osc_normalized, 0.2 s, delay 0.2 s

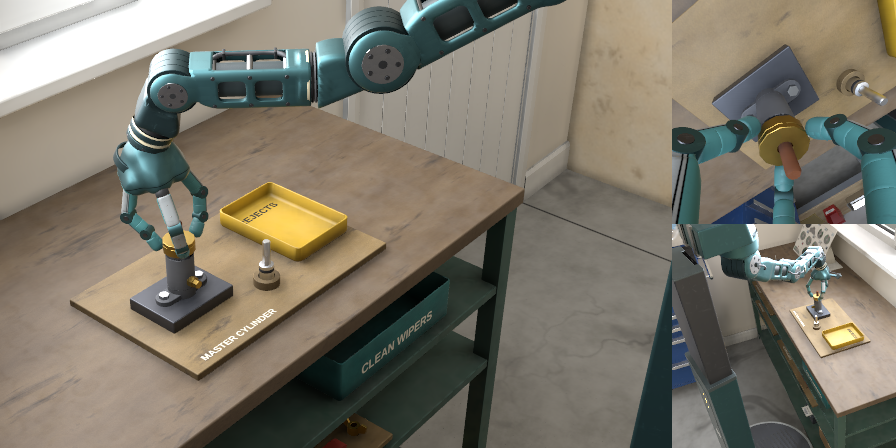R 570 268 122, -25 -6 -97, -94 -22 26, 45, tips 0 -32 152, 26 15 152, -26 15 152. Base. Camera -173 1355 979, 35 -77 -54, -90 -43 2

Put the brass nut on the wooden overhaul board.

[0.001, -0.001, -0.002, -0.041, -0.125, -0.557, 0.29, 0.000, 0.000, 0.000, 0.010, 0.003, 0.000, -0.009, 0.002, 0.000, 0.000, 0.000, 0.000]
